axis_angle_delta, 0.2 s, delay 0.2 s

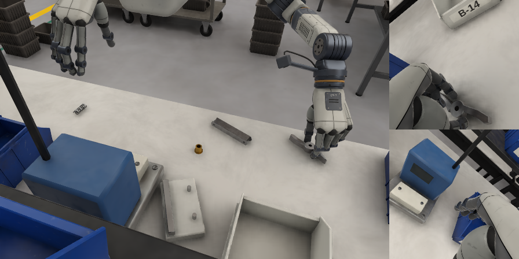R 438 57 207, 0 0 -100, 100 0 0, 96, tips 15 -12 123, 21 106 124, 4 106 125, -13 107 122, -28 104 102. L 348 526 15, 2 0 -100, -95 -31 -1, 17, tips 15 -25 124, 15 -71 125, 6 -43 74, -10 -40 66, -21 -39 59. Camera 854 403 483, -69 -22 -69, -32 95 2

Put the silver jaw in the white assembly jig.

right position: 0.1 0.1 -0.1; rotation: -0.84 0.53 0.16 0.1
left position: -0.4 -0.1 -0.4; rotation: -0.29 0.96 -0.07 0.5; gripper: 1.4; thumb: 0.0 -0.2 0.1; index: 0.0 0.5 0.0; middle: 0.0 0.0 0.0; ring: 0.0 0.0 0.0; little: 0.0 0.0 0.0
